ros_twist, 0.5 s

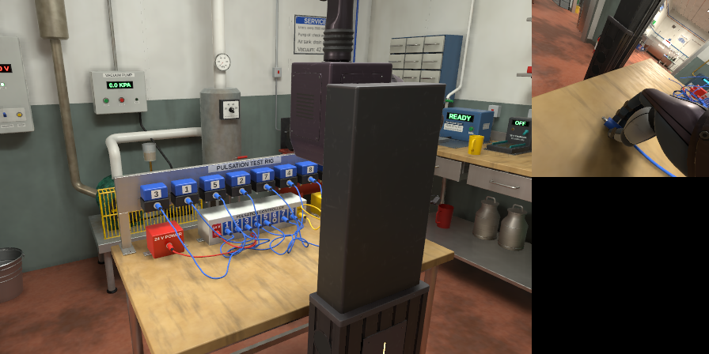R 153 -431 835, -17 4 -98, -22 97 8, 9, tips 14 27 105, 18 48 106, 4 47 106, -11 42 102, -23 43 92. Base. Camera -650 574 1414, 83 -47 -28, -49 -87 0

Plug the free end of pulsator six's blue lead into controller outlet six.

twist: {linear: {x: 0.040, y: 0.075, z: 0.068}, angular: {x: -0.03, y: -0.02, z: 0.65}}
gripper: {position: 0.000}
thumb: {thumb_x: -0.002, thumb_y: -0.009, thumb_z: 0.005}
index: {index_x: 0.001, index_y: 0.002, index_z: 0.001}
middle: {middle_x: 0.000, middle_y: 0.000, middle_z: 0.000}
ring: {ring_x: -0.001, ring_y: 0.002, ring_z: 0.002}
little: {little_x: 0.000, little_y: -0.004, little_z: 0.000}
cmd_vel: {linear: {x: 0.000, y: 0.000}, angular: {z: 0.000}}
